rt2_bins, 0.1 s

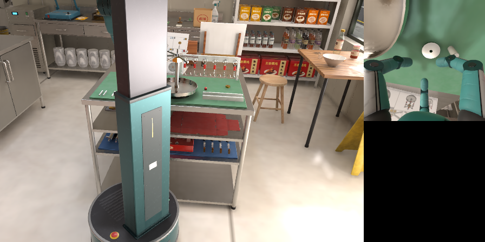R 350 -409 878, 14 -11 -98, 86 50 7, 55, tips 0 -36 143, 31 18 142, -31 18 142. Base. Camera -1051 719 1558, 61 -63 -49, -70 -71 4

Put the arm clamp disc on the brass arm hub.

0 128 132 120 134 138 152 157 128 128 128 128 128 128 128 128 128 128 128 128
